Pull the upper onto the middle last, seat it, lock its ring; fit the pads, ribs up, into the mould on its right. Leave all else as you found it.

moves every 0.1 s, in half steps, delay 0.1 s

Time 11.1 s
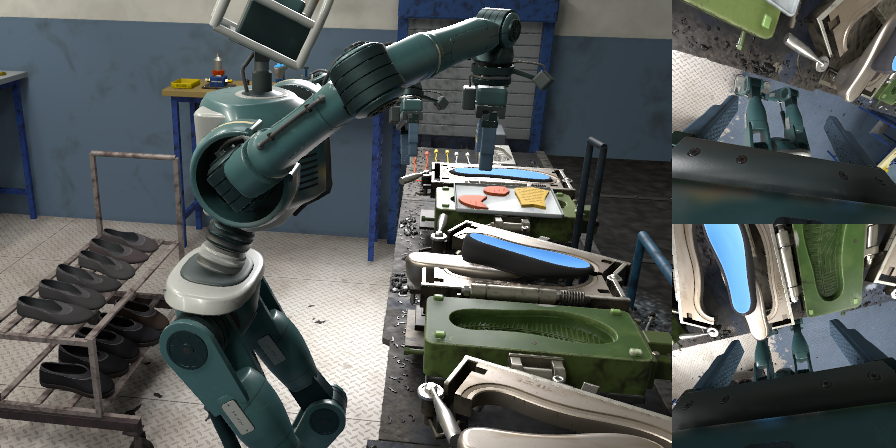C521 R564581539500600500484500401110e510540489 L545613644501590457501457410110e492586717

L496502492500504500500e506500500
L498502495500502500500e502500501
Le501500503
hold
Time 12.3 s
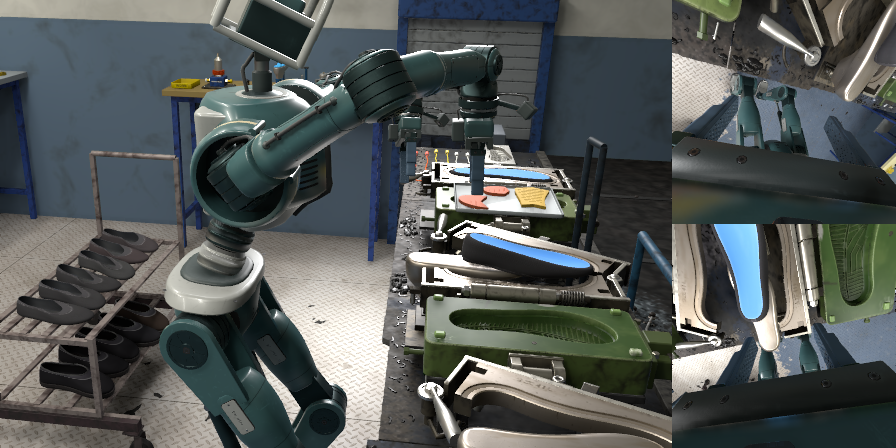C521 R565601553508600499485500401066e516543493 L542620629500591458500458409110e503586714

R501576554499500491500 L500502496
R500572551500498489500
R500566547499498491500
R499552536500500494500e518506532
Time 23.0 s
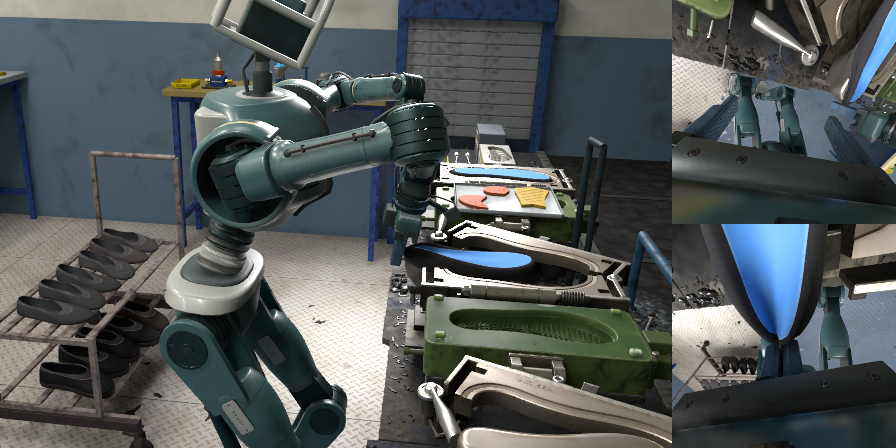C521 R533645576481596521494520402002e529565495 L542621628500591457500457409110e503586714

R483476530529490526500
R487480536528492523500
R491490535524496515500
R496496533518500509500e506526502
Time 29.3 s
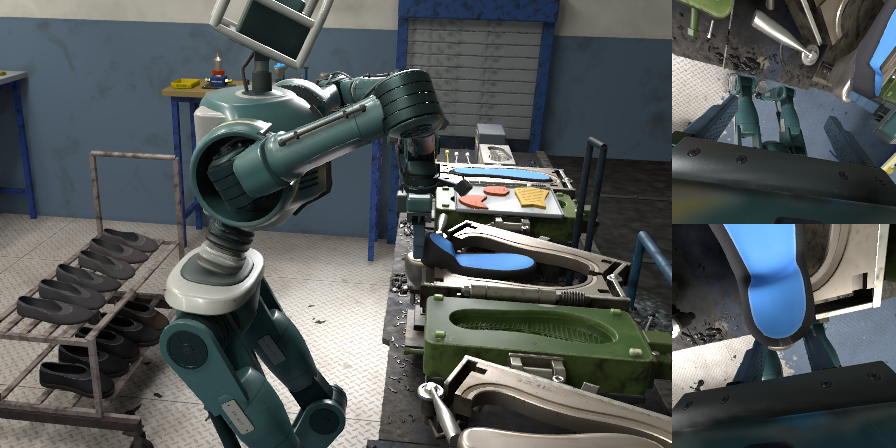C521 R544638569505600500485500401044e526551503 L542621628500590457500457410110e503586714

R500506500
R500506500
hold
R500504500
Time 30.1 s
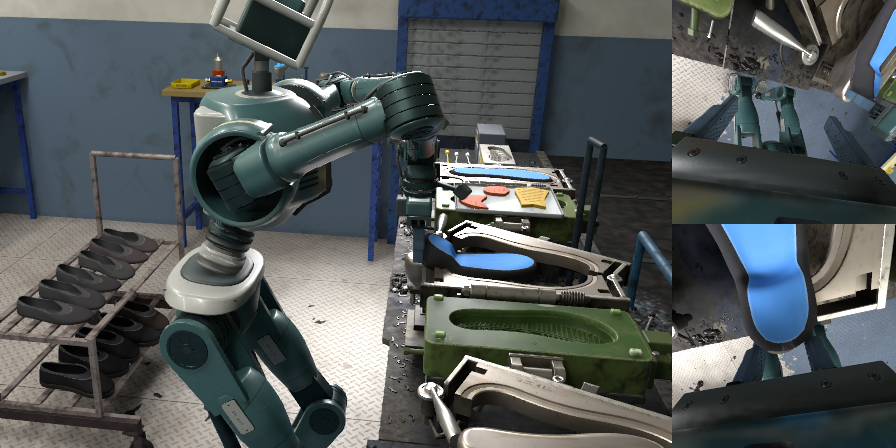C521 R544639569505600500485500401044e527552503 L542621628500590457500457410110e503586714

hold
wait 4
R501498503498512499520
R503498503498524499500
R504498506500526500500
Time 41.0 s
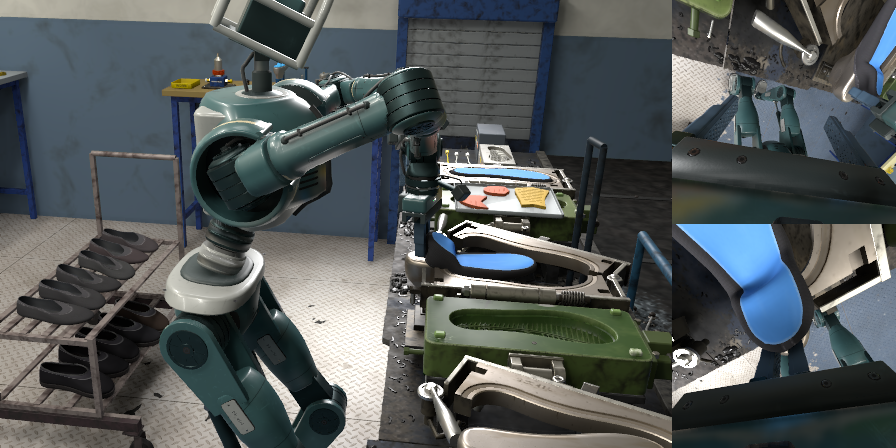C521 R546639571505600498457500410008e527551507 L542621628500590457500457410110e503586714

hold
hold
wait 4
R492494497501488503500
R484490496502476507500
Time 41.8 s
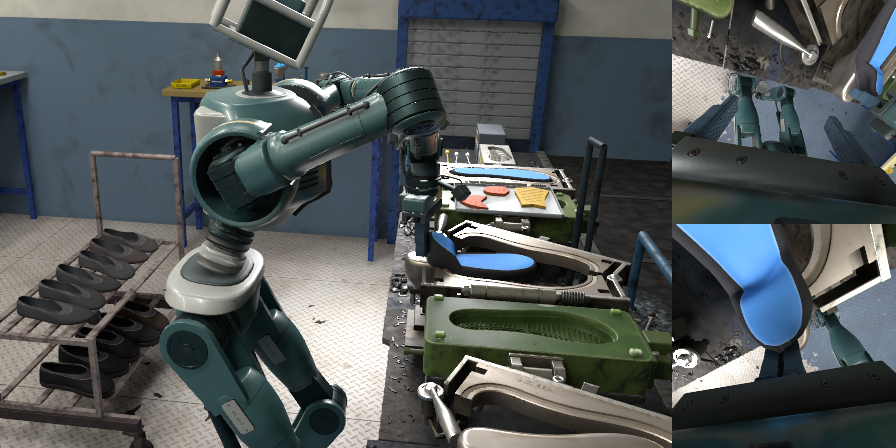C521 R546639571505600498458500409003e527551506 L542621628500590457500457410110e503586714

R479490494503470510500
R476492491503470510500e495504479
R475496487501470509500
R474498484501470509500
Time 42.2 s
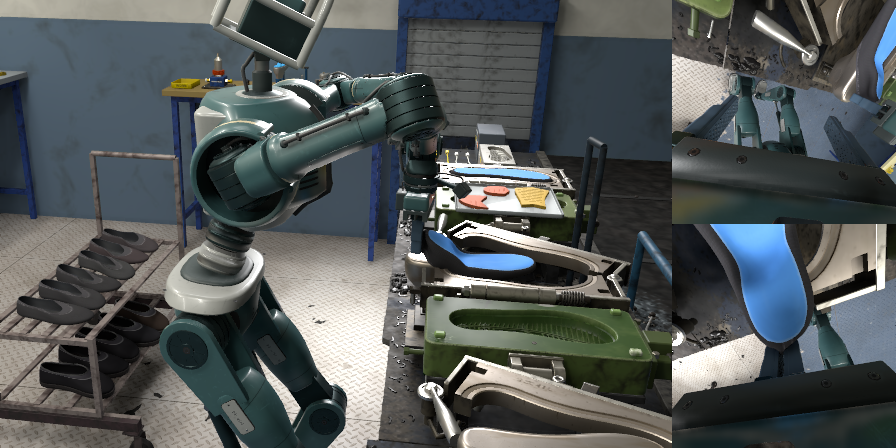C521 R542637570499600500479500402003e526552502 L542621628500590457500457410110e503586714

R472500483499472508500
R470500484499474508500
R474500488497484508500
R479498492498494506500
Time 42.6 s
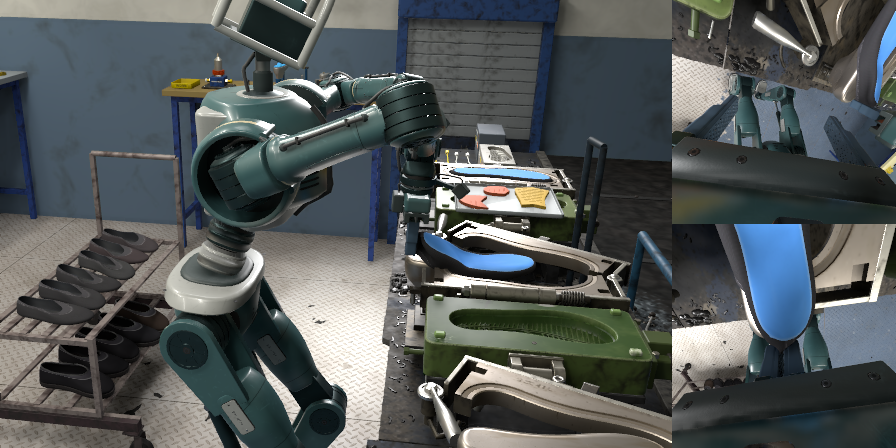C521 R539637568495600501498501400003e526554499 L542621629500590457500457410110e503586714

hold
hold
R468504495497498514500
R456508497495496524500
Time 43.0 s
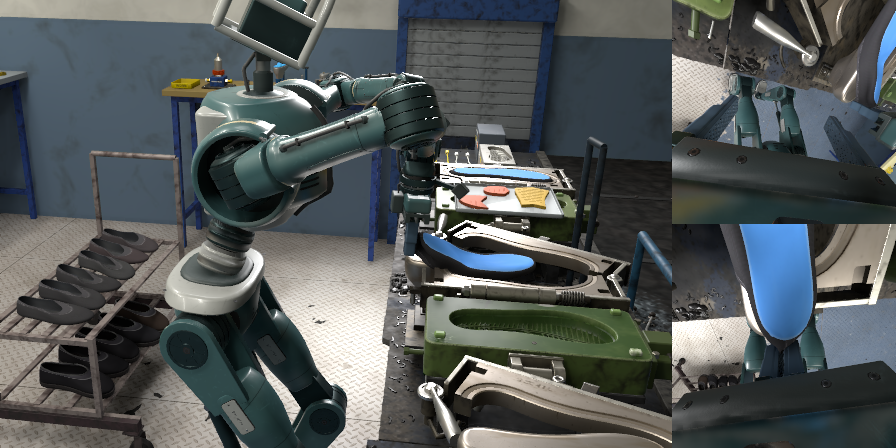C521 R538637567494600501500501400003e527555498 L542621628500590457500457410110e503586714

R453512500497496526500
R453516500498496523500
R460522500497496518500
R466524500497498514500
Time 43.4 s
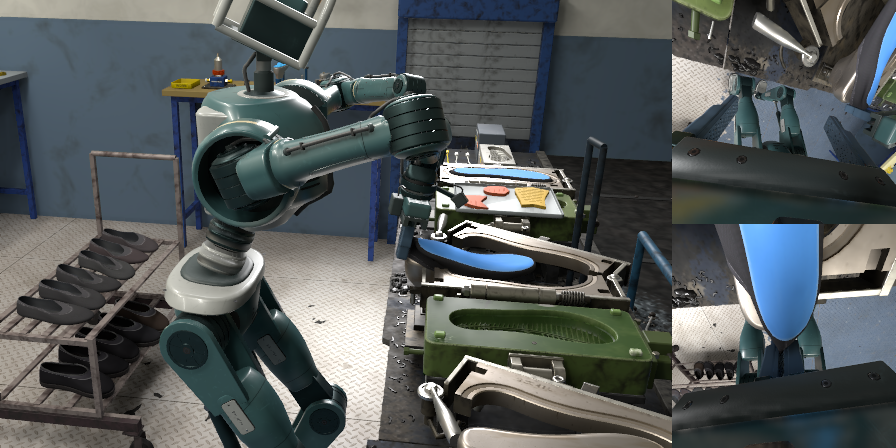C521 R534641568481598501502501400003e529560499 L543621628499590457500457410110e503586714

R469516497
R472510496
hold
hold
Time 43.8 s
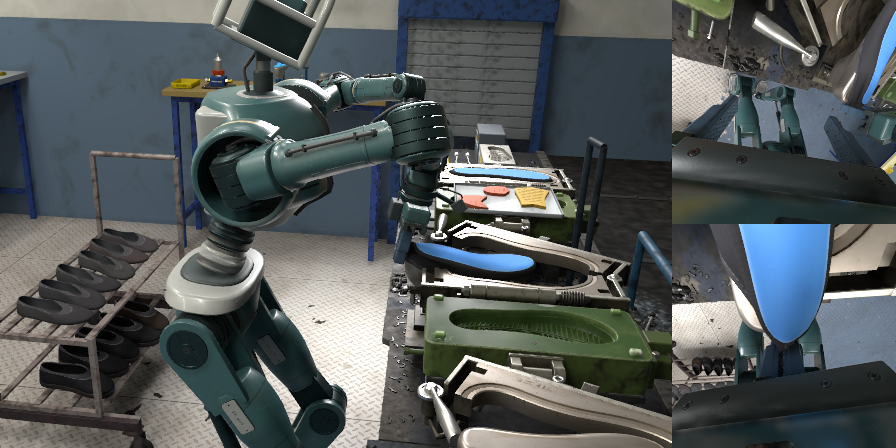C521 R534642569479598501502501400003e530561500 L542621628499590457500457410110e503586714

R473508509507506511500e502510494
R477508521519512513500e501522481
R481506527525516513500e498530470
R484506530527518512500e498532471
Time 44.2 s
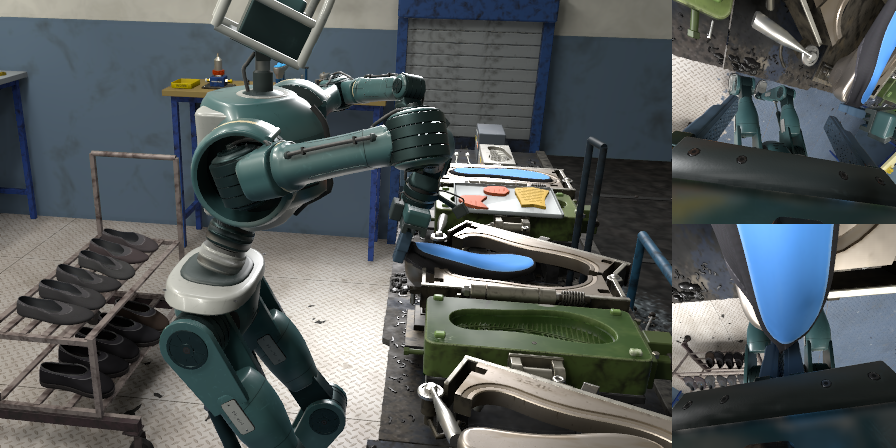C521 R534642572476596513494512401003e529564496 L542621628500591457500457409110e503586714

R487504534526518512500e498534471
R489502536524520509500e498530478
R492502540526520505500
R494502538524518505500
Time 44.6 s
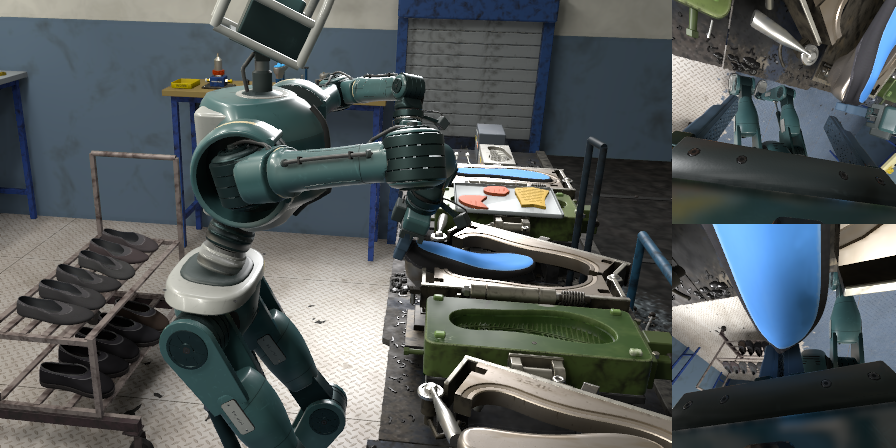C521 R535642577476591533479529407003e528569490 L542621628500591458500458409110e503586714

R492502527518510504500
hold
R490502520
hold
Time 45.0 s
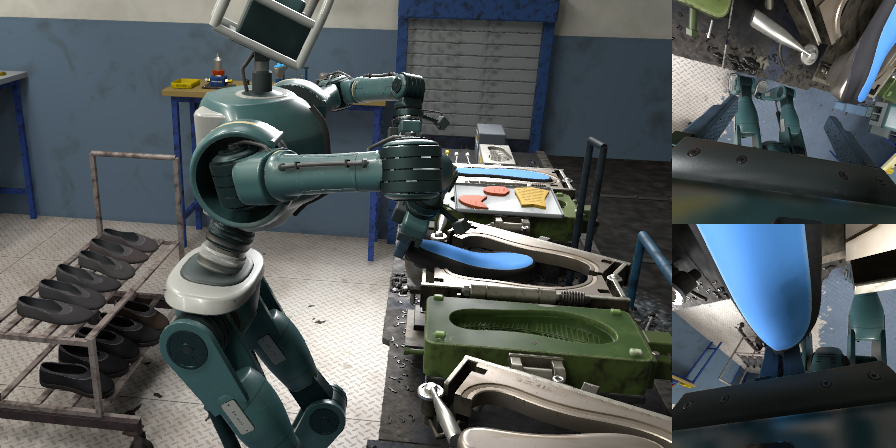C521 R535642578477589540474534410003e527571488 L542621628500591458500458409110e503586714

R490502520504500501500
R492504527506506500500
R493506536508510501500
R494512534506508500500
R493518530503504499500
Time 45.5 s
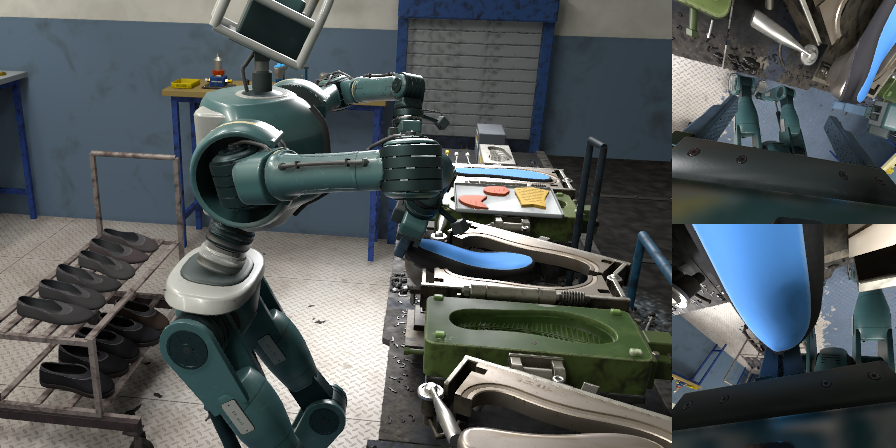C521 R535642579479588542469535411003e527571488 L542620628500591458500458409110e503586714

R494522523497498497500
R493526519494496498500
R494522517
hold
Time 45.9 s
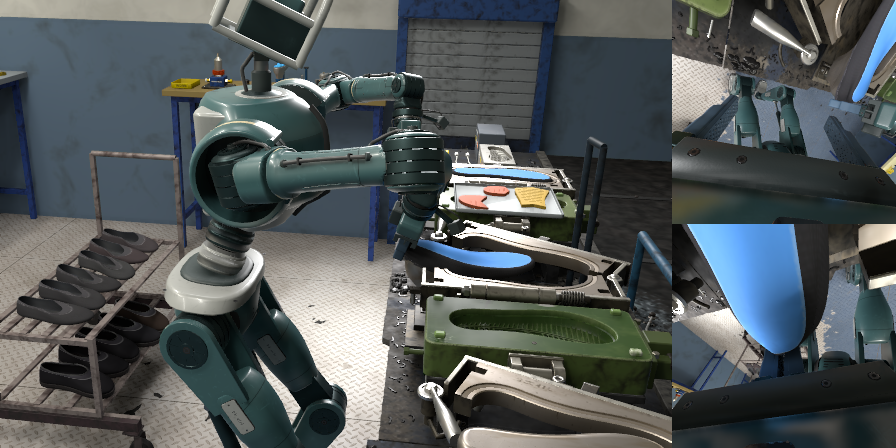C521 R535645580481591537470531410003e528569492 L542620628500591458500458409110e503586714

hold
hold
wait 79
R493514506493492502500
R491516497480484501500
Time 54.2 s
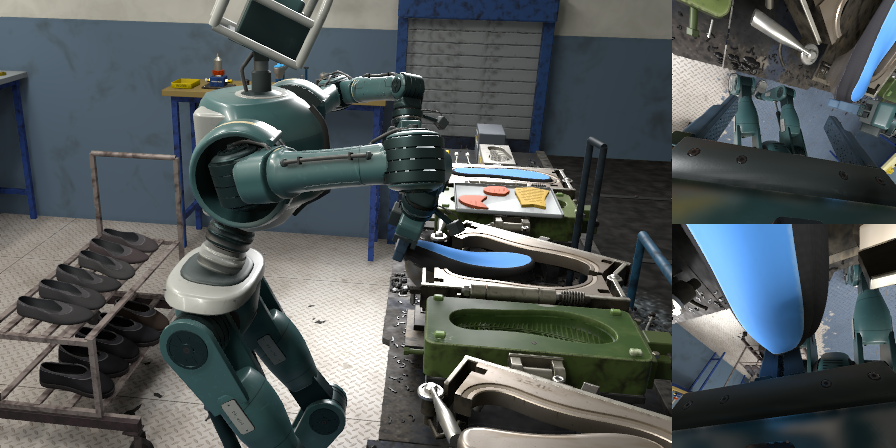C521 R535645580481592535471529409003e529569493 L542620628500591458500458409110e503586714

R490516492475482504500
R490514486473482503500e514484543
R489514479473482503500e511482545
R489510477473482505500
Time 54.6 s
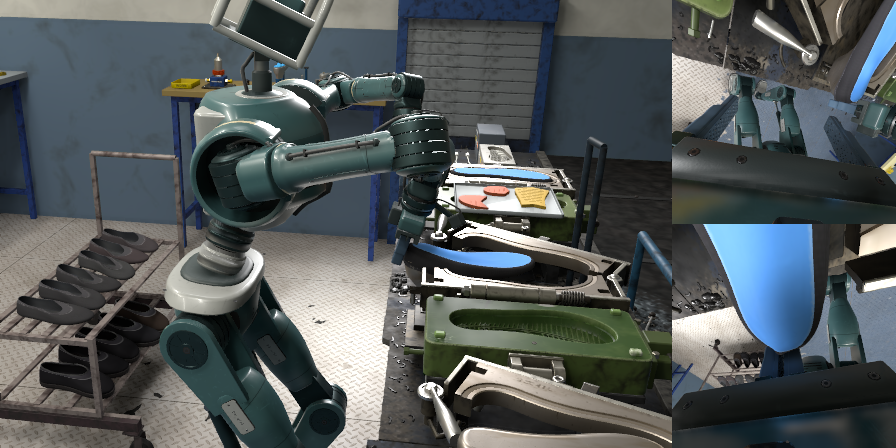C521 R534647577477596514483510402003e532565502 L542621628500590457500457410110e503586714

R491506473471482504500
R488506468471482504500
R490504464471484504500
R491502467473486503500
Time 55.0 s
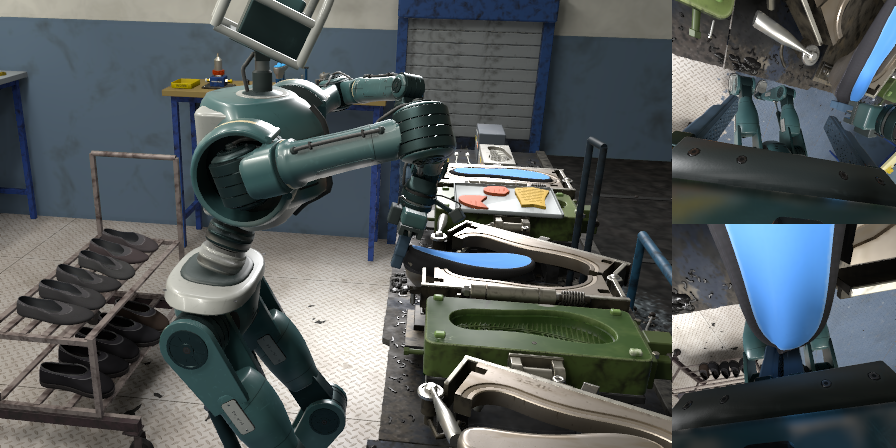C521 R533647573475596493496491400003e533562510 L542621629500590457500457410110e503586714

R492502476480490501500
hold
R492502488495500502500
hold
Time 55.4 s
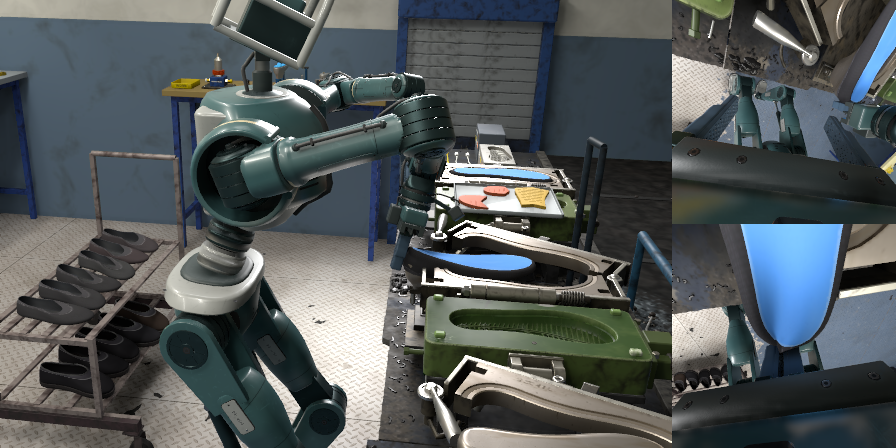C521 R533647571475596485501485401003e534562513 L542621629500590457500457410110e503586714

R493504491497502501500
R495512496503506492500
R497520503510512485500
R498522510514514480500
R500524517514514480500
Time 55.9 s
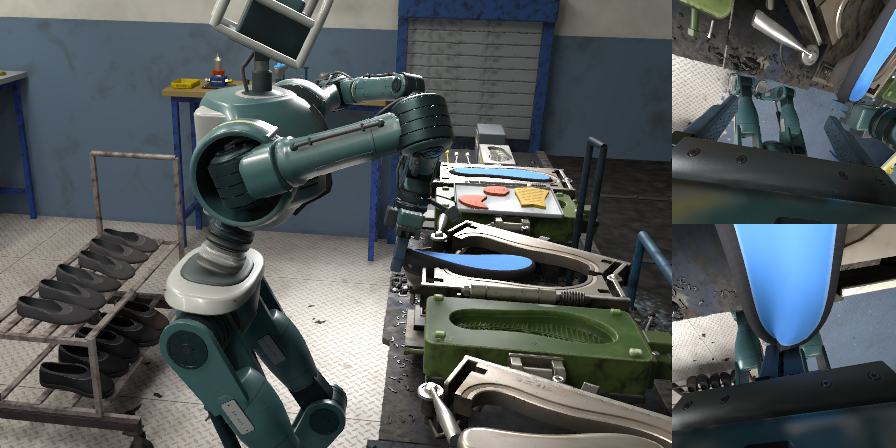C521 R533649572485599493492491401003e533560510 L542621628500590457500457410110e503586714

R501522522511512481500e498488512
R501522526510508485500e499490519
R498514523507504492500
hold
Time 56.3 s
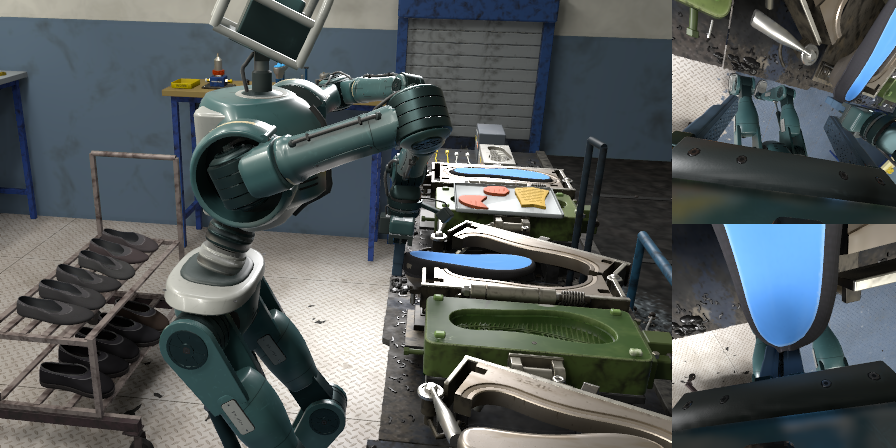C521 R535652575497600499485498401003e532557512 L542621628500591458500458409110e503586714

R494506511
hold
hold
R492512504503498499500
R492516499501498496500
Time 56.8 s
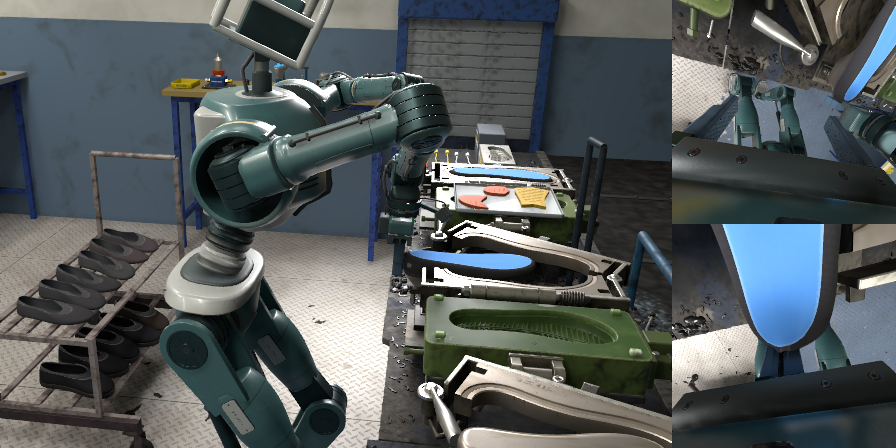C521 R535652575498600500485499401003e532557512 L542621628500591458500458409110e503586714

R491518495501500498500
R490518492501500498519
R489518490
R496510492
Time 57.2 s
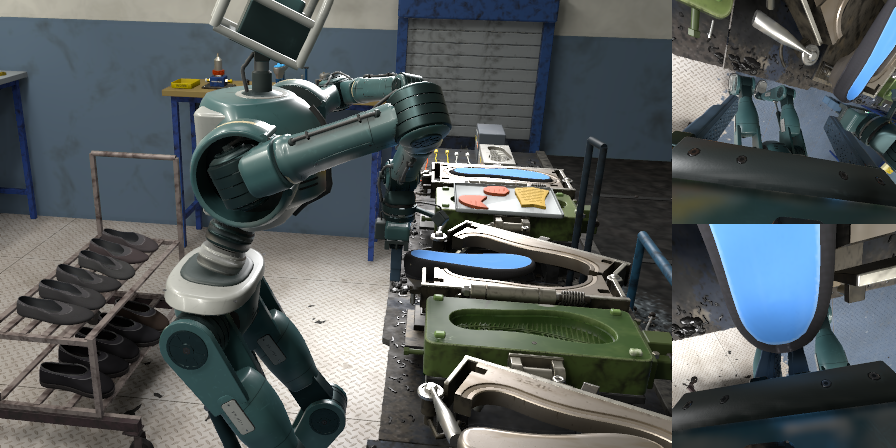C521 R533655574501600500486500401019e532557512 L542621628500590457500457410110e503586714

R496502492
R496500492
hold
hold
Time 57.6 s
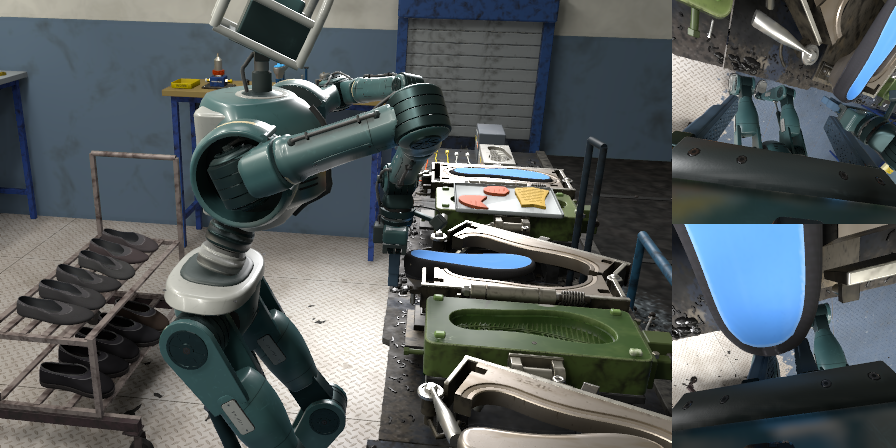C521 R533655572500600500486500401022e532557511 L542621628500590457500457410110e503586714

hold
R513496499 L504502500504516500460
R527494495 L508504501506530500460
R541496494 L510506502506536500460
R552500492 L510506502509538499460
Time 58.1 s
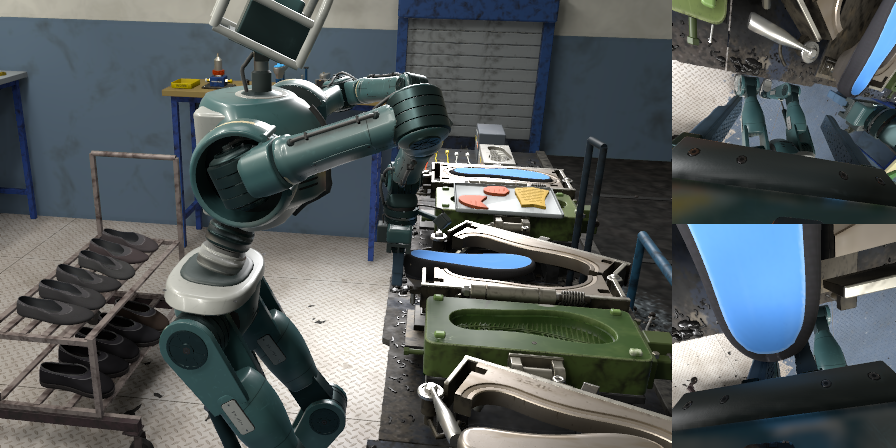C521 R535655572500600500486500401022e532558509 L543621628494592461487460409092e508586712

R568502489 L513506500509538499460
R573504488 L515508499507538498467
R564504489e504512495 L515508501508538496500
R555504489 L514506503508538496500
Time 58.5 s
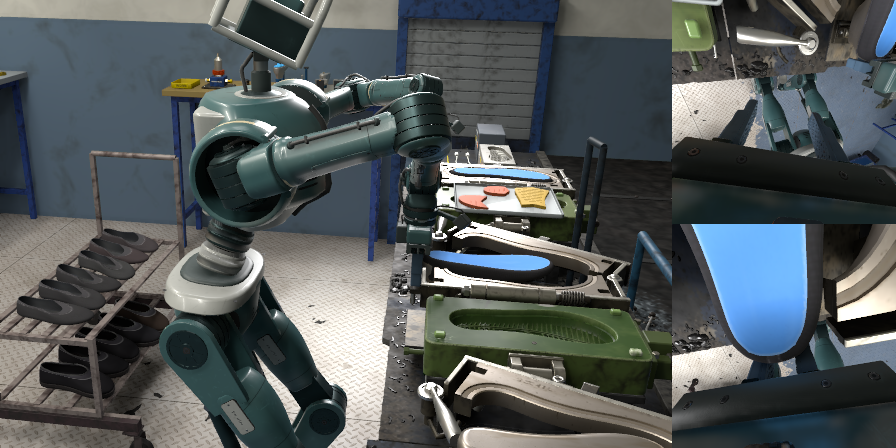C521 R547655570500600500486500401022e532561508 L545622629485594469460466415056e517587708

R544506491 L515504501508536496500
R538506490 L515506501508536496500
R535508492 L516506502507538494500
R535506492 L516506502507538494500
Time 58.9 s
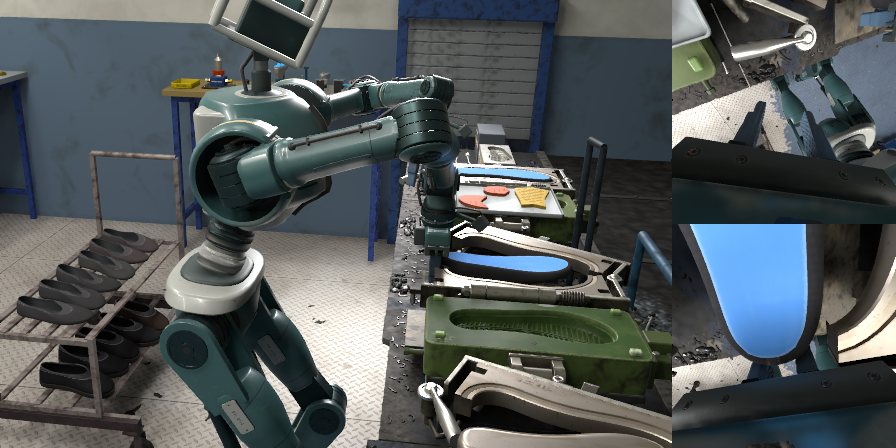C521 R554655569500600500486500401022e533563507 L548623629481596479437472428046e523587704

R531510492 L515506501507538494500
R526512493 L516506502505536493500e522496487
R519510494 L516506502504536495500e519496488
L517504500505538493500e519496484
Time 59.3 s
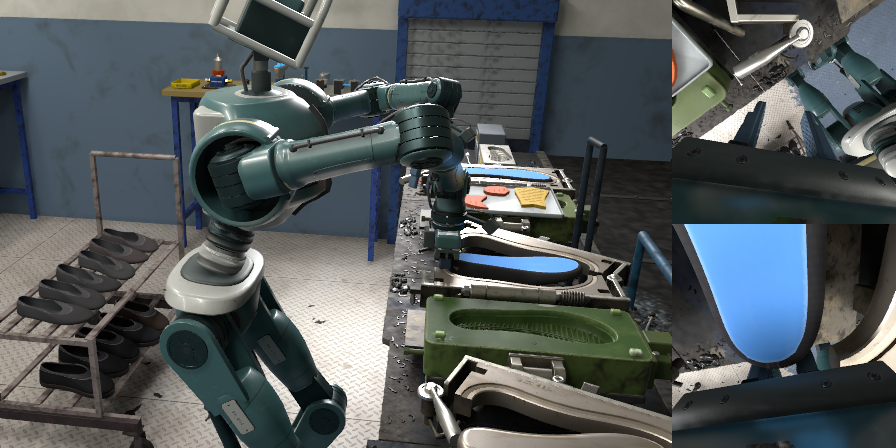C521 R558656569501600500487500401022e534564508 L551624630482598488417479448046e528587701

L519506501503538492500
L519506501503536492500
L519506501503536492500
L520506499503538492500
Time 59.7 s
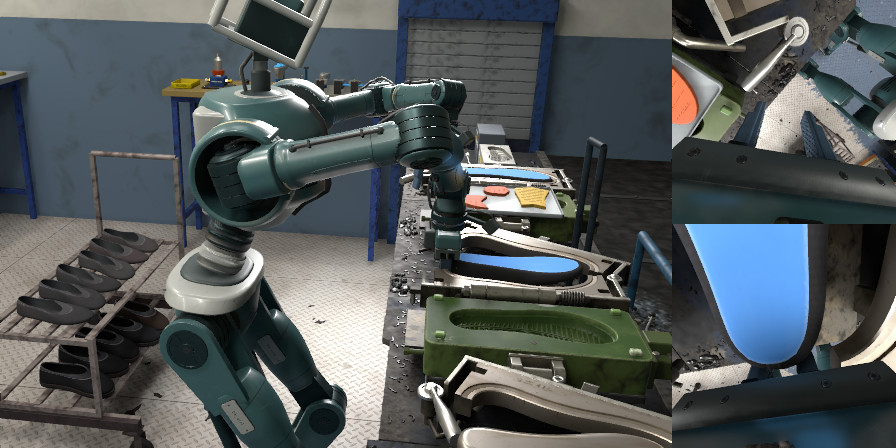C521 R558656569501600500487500401022e533564508 L555625630485599496405485473046e531587698

L519506501503536492500
L519506501501536492500
L518506498498538493500
L520506499498538493500
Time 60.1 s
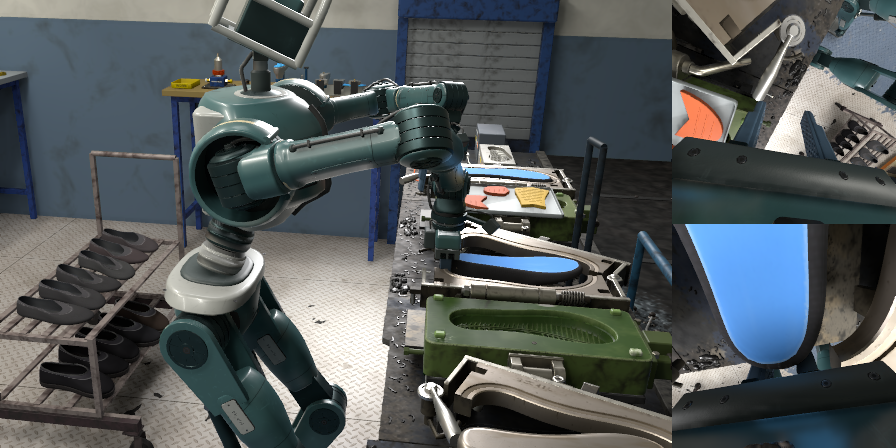C521 R558656569501600500487500401022e533564508 L558626630491600500400491501046e533588696

L520506499499536491500
L520506499499536491500
L518506498498536493500
L515504499498532495500
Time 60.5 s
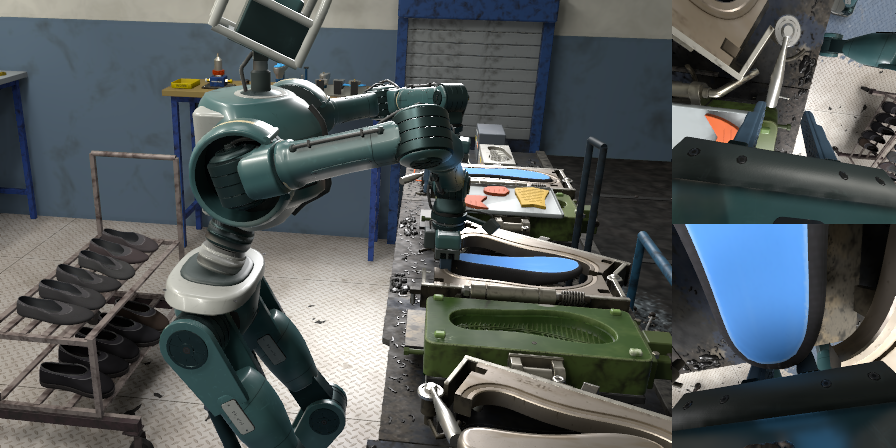C521 R558656569501600500487500401022e533564508 L562627630498600501404498529046e533589696

L511504500499520497500
hold
hold
hold
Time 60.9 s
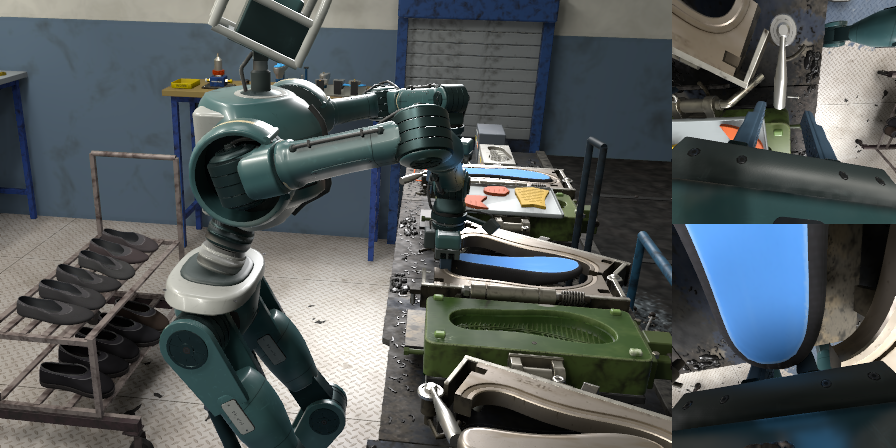C521 R558656569501600500487500401022e533564508 L563627629500600500408500540046e533589696

hold
L504502500
L507502498
hold
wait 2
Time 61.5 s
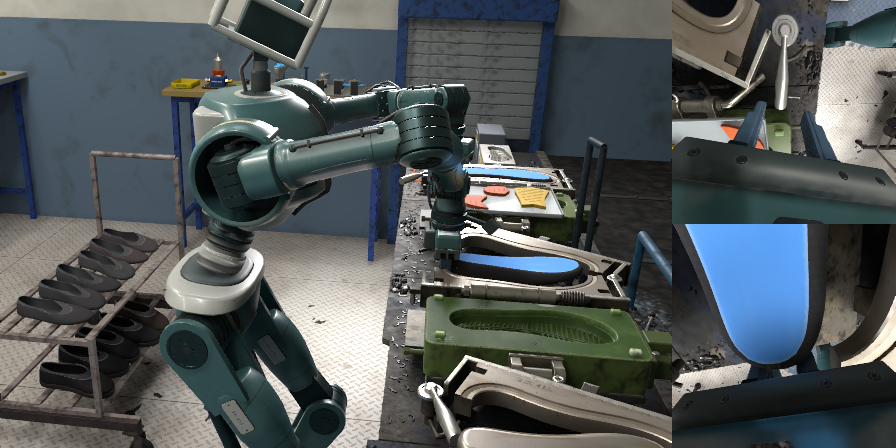C521 R558656569501600500487500401022e533564508 L563627629500600500408500540046e533589696

R497508503499502502506 L503522499500488500500e497498503
R484506513 L504540500500476500500
R480496531 L504542501500476500500
R488480545 L499538502500482500500
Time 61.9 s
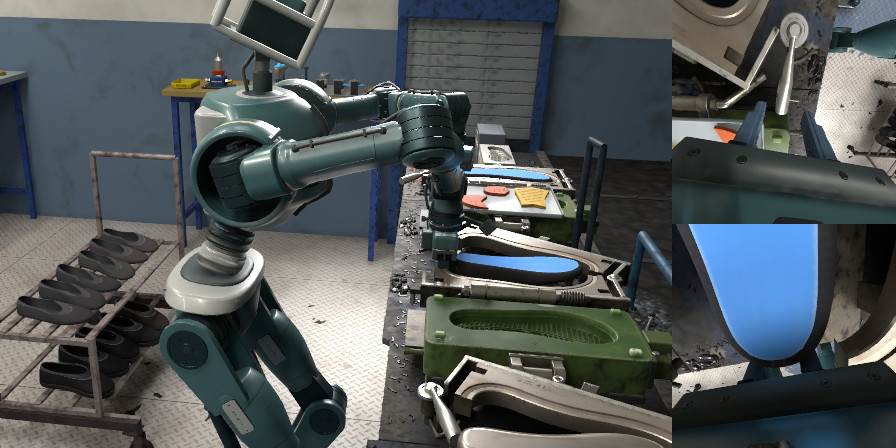C521 R556656572501600500486500401028e534564510 L564634629499600500404499528046e533590697

R506462560 L498534499501490498500
R523452566 L500532500
R544456553e503496548 L500532500500500500500
R559470526 L500532500
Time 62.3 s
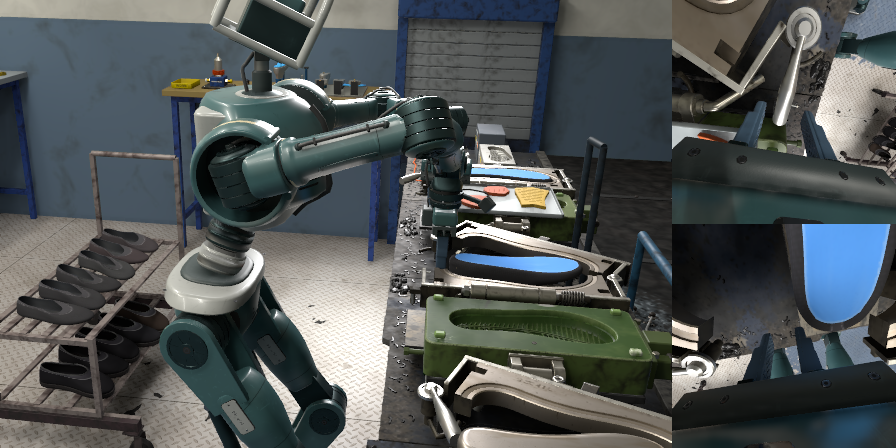C521 R560647584500600500486500401028e535563520 L564641629500600500403500523046e532593697

R551484495 L500530500
R530498471 L500526500
R513502458 L500516500
R499504457
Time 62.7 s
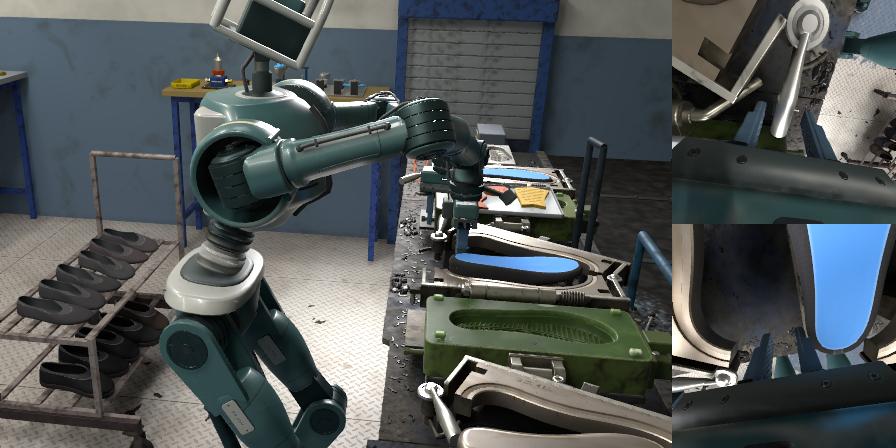C521 R568645581500600501486501401026e535564518 L564646629500600500403500523046e532595697

R497506450
R499508451
R499508457
R499508463
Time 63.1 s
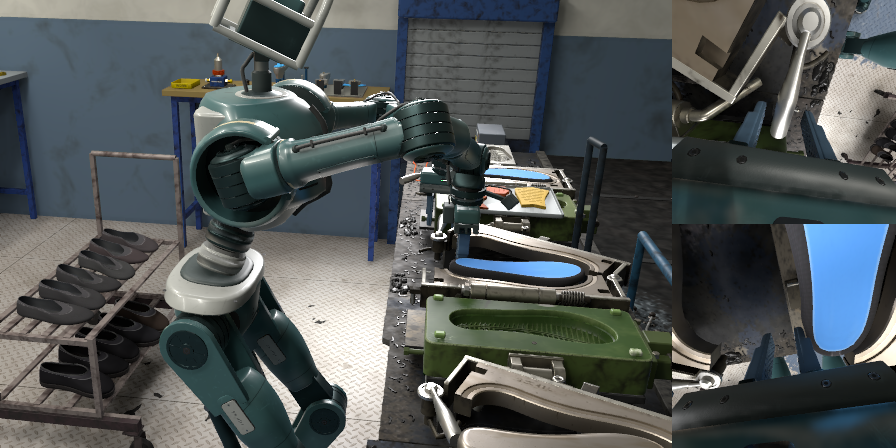C521 R567645574501600501486501401026e534563511 L564647629500600500403500523046e532595697

R499508463
R500508466
R500510470
R500510470
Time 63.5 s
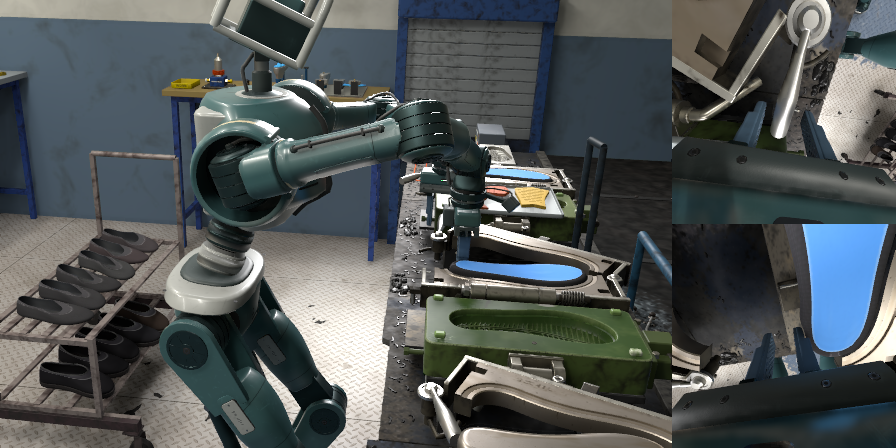C521 R566645572501600502487502401025e533563508 L564647630500600500403500523046e532595697

hold
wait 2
L500498496
L498498493
L499496491
